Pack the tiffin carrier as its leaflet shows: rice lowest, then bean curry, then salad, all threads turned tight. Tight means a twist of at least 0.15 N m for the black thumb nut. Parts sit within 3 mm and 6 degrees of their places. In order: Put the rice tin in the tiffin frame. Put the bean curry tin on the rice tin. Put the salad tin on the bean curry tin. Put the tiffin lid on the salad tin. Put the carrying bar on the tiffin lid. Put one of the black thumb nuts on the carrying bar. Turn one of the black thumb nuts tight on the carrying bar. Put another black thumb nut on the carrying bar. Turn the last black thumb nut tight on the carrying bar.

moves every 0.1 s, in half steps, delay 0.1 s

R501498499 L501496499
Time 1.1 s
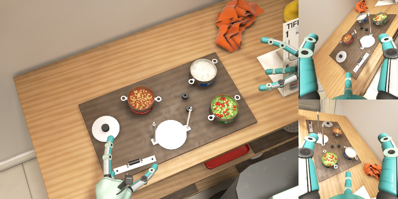C564 R586732392409536521528514595142t500418647i571541647m429541647e695753383 L480737320523543587597496476142t500582647i571459647m429459647e483764226

R503492497 L501492499
R503480497e500482500 L503480497e499482501
R504462499e500466500 L504462499e499464501
R503444500e499448501 L504442499e496446501
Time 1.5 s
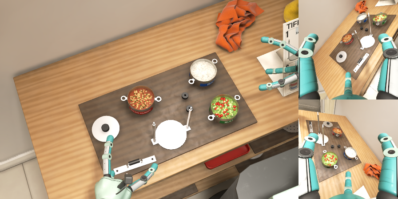C564 R586730392409536521528514595142t500418647i571541647m429541647e695751383 L480734320523543587597495476142t500582647i571459647m429459647e483761226

R503438500e497444503 L504436499e494440503
R501440499e497444503 L503440497e496442501
R503442497e499448501 L501442499e497446503
R503444497e500448500 L501444499e499446501
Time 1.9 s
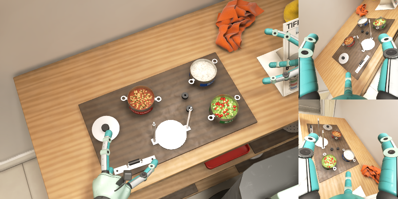C564 R586718392409536521528514595142t500418647i571541647m429541647e695741384 L480723320523543587597495476142t500582647i571459647m429459647e483751226

R503448497e500452497 L503448500e501448501
R503462500e503460494 L504460499e506456497
hold
hold
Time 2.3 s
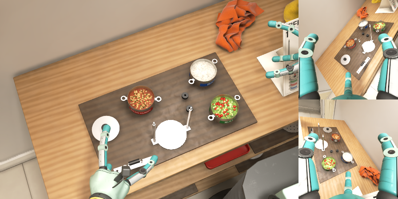C564 R586713392409536521528514595142t500418647i571541647m429541647e695734383 L480717320523543587597496476142t500582647i571459647m429459647e483744226

R503498497
hold
hold
hold
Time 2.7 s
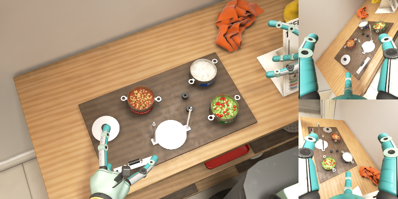C564 R586713392409536521528514595142t500418647i571541647m429541647e695734383 L480717320523543587597495476142t500582647i571459647m429459647e483744226

B500502500
B501511502
B502525505
B503538508
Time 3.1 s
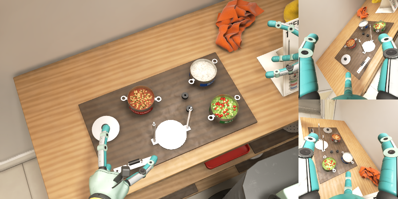C564 R581713391409535520527515595142t500418647i571541647m429541647e690734383 L476716318522544587597496477142t500582647i571459647m429459647e479744224

B503547510
B504550510
B504545509
B503534507
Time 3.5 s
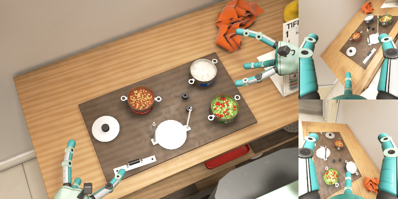C564 R555712383409536518524514596142t500418647i571541647m429541647e669734379 L452718308521543588598495480142t500582647i571459647m429459647e462744215

B501518504
hold
hold
hold
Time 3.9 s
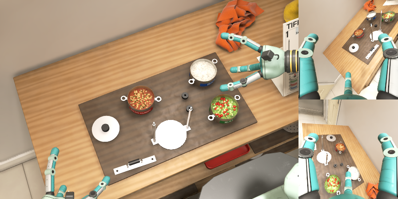C564 R555713383408536518524514596142t500418647i571541647m429541647e665734378 L452716307520544588598496480142t500582647i571459647m429459647e458743213

hold
hold
hold
hold
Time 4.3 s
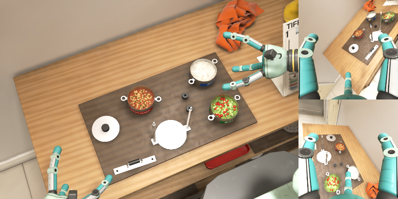C564 R553713383408536518524514596142t500418647i571541647m429541647e664734379 L451717307520543588598495480142t500582647i571459647m429459647e458744213

hold
hold
hold
hold
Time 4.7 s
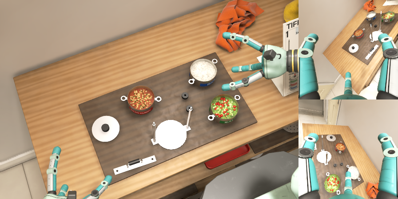C564 R554713383408536518524514596142t500418647i571541647m429541647e664734378 L452717307520543588598496480142t500582647i571459647m429459647e458744213

hold
R498512507493502493500t500505500i496498500m504498500 L508500517503502500500t500495500i496503500m504503500
R498528518483506485500 L519502540506506500500
R495546530475510477500t500504500i496498500m504498500 L531504573508510500500t500495500i496502500m504502500
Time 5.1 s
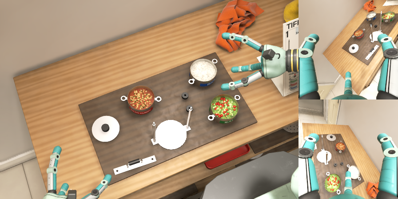C564 R554715384410540517526517595140t500422647i567539647m433539647e663733379 L452717310521542588598496479140t500578647i568461647m432461647e458744214

R495554535470512474500t500503500i497498500m503498500 L539508599508514500500t500497500i496502500m504502500
R492558538470514471500t500503500i497498500m503498500 L545510614511516500500t500497500
R493560539470516471500t500503500 L549512621513516499500t500500501i499500500m501500500
R493560539471518470500t500506501i491495502m509495502 L551510623513516499500t500493501i490506502m510506502
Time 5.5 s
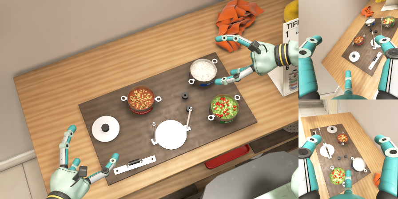C564 R552725391419557515536528589131t500426647i564537647m436537647e659730382 L459719328529537588595497470132t500575647i564463647m436463647e451741222

R493558537471520470500t500501500i500500499m500500499 L551510623513516499500t500498500i499500500m501500500
R492556535474520470500t500506502i491495502m509495502 L548510620514516500500t500494501i491505502m509505502e457468582
R494554534475520471500t500498499i504502499m496502499 L545512617514516500500t500502499i504498499m496498499e467490595
R493556537475520471500 L545512617514516500500e480518616
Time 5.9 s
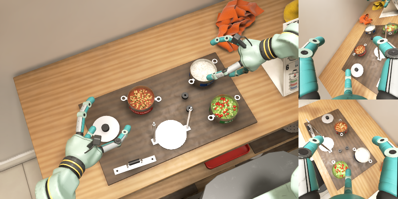C564 R551738398434574513554534577123t500430648i560534648m440534648e652727385 L468722352539530587591499460122t500571648i559466648m441466648e444736235

R493558537475522468500 L545512620511514500500t500503499e492536634
R492560538477524470500m498501499 L542516617503510500500
R492560538478526468500 L536520607490502498500
R492560538481526468500 L521524583477492499500
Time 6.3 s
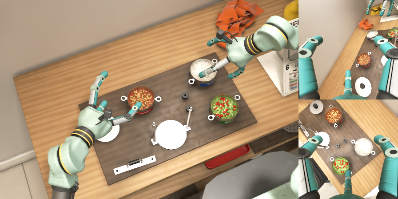C564 R549749405451586509570533563129t500427646i563536647m437536647e644724388 L474725371543530585589498455129t500573647i563464647m437464647e443741257

R492558538481526468500 L509526555467482501500
R491560537482526467500 L496526531462478500500
R491560537482528467500 L490524515459476500500
R491560537485528467500 L484522507459476500500
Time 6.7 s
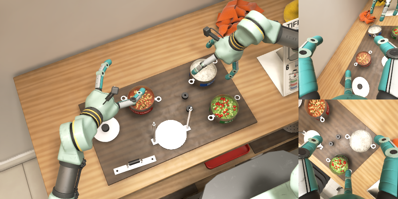C564 R548759411467594506583526550129t500427646i563536647m437536647e633721390 L474730377535546582593491466129t500573647i563464647m437464647e442736268

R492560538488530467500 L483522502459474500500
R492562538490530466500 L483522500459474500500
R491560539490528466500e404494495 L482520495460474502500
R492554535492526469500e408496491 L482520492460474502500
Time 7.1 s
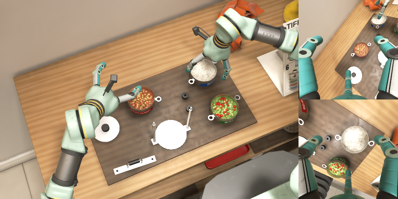C564 R547771418490600501595509531129t500427646i563536647m437536647e620719390 L470736377521567571598484485129t500573647i563464647m437464647e440729274

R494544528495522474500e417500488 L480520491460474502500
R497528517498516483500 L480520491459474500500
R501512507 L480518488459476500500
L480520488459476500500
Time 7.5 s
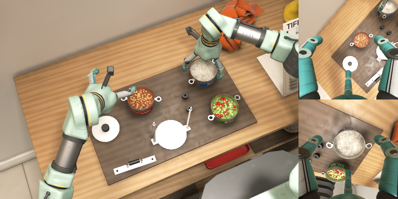C564 R546776421500600500597500522129t500427646i563536647m437536647e609719389 L466740376513581558599483502129t500573647i563464647m437464647e440722281

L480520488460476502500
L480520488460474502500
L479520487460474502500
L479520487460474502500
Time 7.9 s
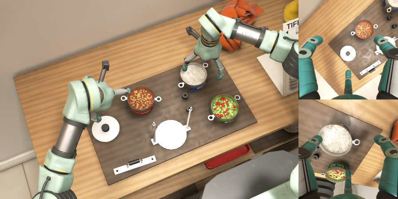C564 R546776422500600500598500522129t500427646i563536647m437536647e609719389 L461744373505592538597486520129t500573647i563464647m437464647e441716287

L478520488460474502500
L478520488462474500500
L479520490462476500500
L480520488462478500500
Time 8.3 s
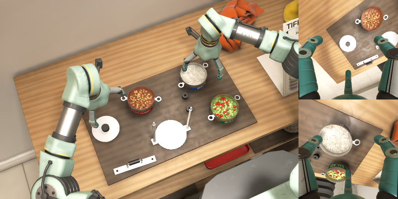C564 R546776421500600500597500522129t500427646i563536647m437536647e609719389 L457749371501599516592493537129t500573647i563464647m437464647e443710295

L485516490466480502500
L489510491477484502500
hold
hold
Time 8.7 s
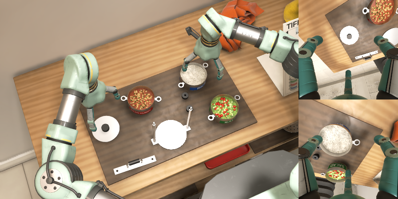C564 R546776422500600500597500522129t500427646i563536647m437536647e609719389 L454751369500600501588500547129t500573647i563464647m437464647e445707300

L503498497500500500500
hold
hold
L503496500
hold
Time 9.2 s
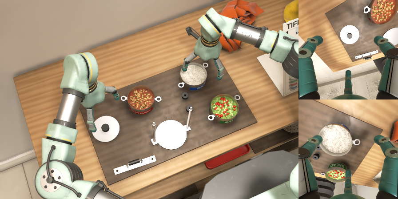C564 R546776421500600500597500522129t500427646i563536647m437536647e609719389 L454751369500600500588500547129t500573647i563464647m437464647e445707300

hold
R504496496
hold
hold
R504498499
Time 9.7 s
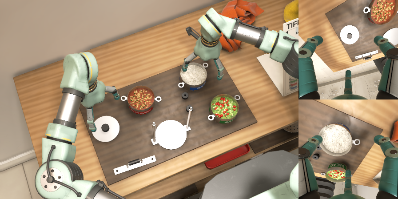C564 R546776421500600500597500522129t500427646i563536647m437536647e610719389 L454751369500600500588500547129t500573647i563464647m437464647e445707300

hold
R496498496
R478498488
R461498479500502500500
R452498476
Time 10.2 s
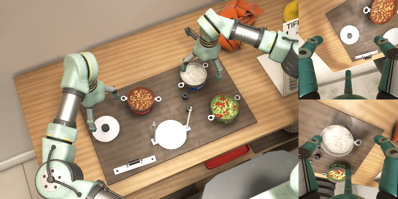C564 R542776420500600500598500522129t500427646i563536647m437536647e607719388 L454751369500600500588500547129t500573647i563464647m437464647e445707300

R458498479501504499500
hold
hold
R503498497
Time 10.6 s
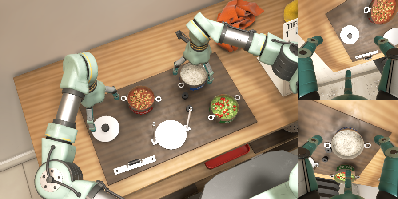C564 R537776418501600500598499520129t500427646i563536647m437536647e601719387 L454751369500600500588500547129t500573647i563464647m437464647e445707300

hold
hold
hold
hold
hold
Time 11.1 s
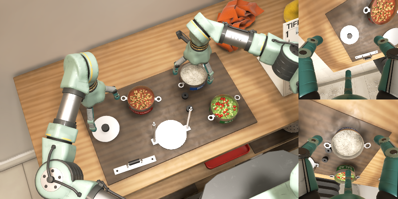C564 R537776418501600500598499520129t500427646i563536647m437536647e601719387 L454751369500600500588500547129t500573647i563464647m437464647e445707300

R503496497
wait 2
R503514497500500503500t500507500i497498500m504498500
R503532497
R504550496t500505500i497498500m504498500
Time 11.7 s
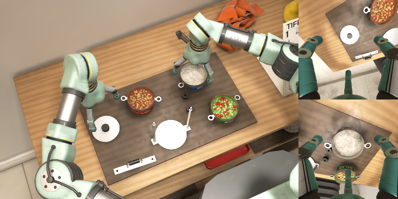C564 R537777417500600500598500520124t500431647i562535647m439535647e602720387 L454751369500600500588500547129t500573647i563464647m437464647e445707300

R503556497i497498500m504498500e489528491
R503554497i497498500m504498500
R503544497t500501500i497498500m504498500
R503526497t500502500i497498500m504497500
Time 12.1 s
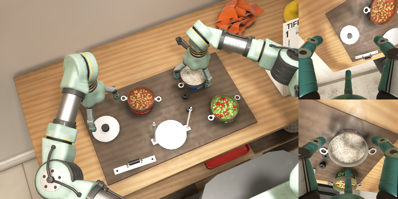C564 R537787417500600500598500520116t500434647i558533647m444533647e601725386 L454751369500600500588500547129t500573647i563464647m437464647e445707300

Rt500503500i496498500m504497500
Rt500503500m504497500
Rt500503500i496498500m504498500
Rt500503500i496498500m504498500
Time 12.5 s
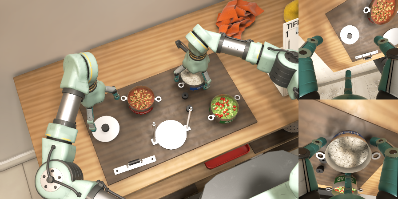C564 R537790417500600500598500520107t500437647i554531647m448530647e601726385 L454751369500600500588500547129t500573647i563464647m437464647e445707300

Rt500503500i496498500m505498500
Rt500503500i496498500m504498500
Rt500504500i496498500m501500500
Rt500504500i496498500
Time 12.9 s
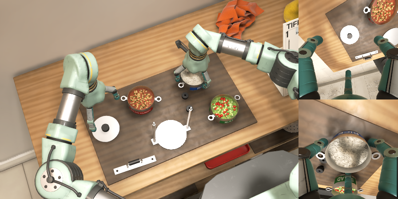C564 R537790417500600500598500520099t500441647i550529647m452528647e601726385 L454751369500600500588500547129t500573647i563464647m437464647e445707300

Rt500504500i500501500
Rt500499500i499500500m501499500
Rt500503500i494496500m507496500
Rt500507500i488493499m512493499
Rt500510500i486492499m515491499
Rt500510500m514492499
R503492497
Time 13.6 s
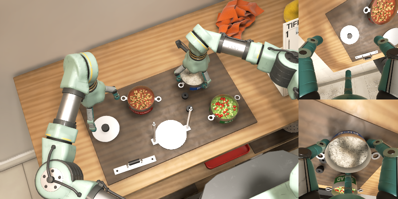C564 R537790417500600500598500520094t500444647i548527647m453527646e601726385 L454751369500600500588500547129t500573647i563464647m437464647e445707300

R503474497
R503450497
R500412492500502500500
R496386482500504500500
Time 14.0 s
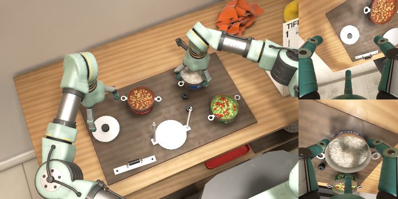C564 R537784417500600500598500520094t500444647i548527647m453527646e602722387 L454751369500600500588500547129t500573647i563464647m437464647e445707300

R490368466500508500500
R484368449500512500500
R478372436500516500500e482436501
R475376430500516500500
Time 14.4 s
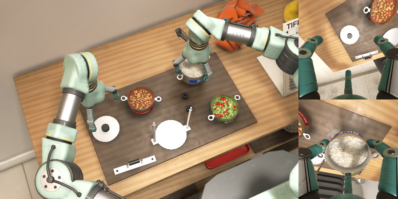C564 R534759409499600501599500513094t500444647i548527647m453527646e602709388 L454751369500600500588500547129t500573647i563464647m437464647e445707300

R472380424500516500500
R472386419499516501500
R466406403499518501500
R460432389499518499500
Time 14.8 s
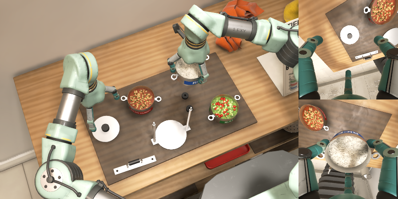C564 R529743397499600501600501504094t500444647i548527647m453527646e598699387 L454751369500600500588500547129t500573647i563464647m437464647e445707300

R454460376499518499500
R452480371500516500500
R452494371500516500500
R456504381500514500500
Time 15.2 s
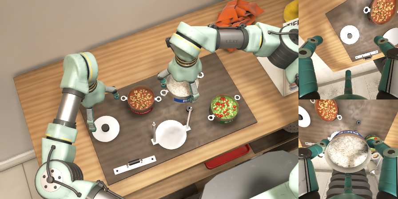C564 R519739373500600501600500493094t500444647i548527647m453527646e588697383 L454751369500600500588500547129t500573647i563464647m437464647e445707300

R466510406499512501500
R479516434499508501500
R492512466
R499506484
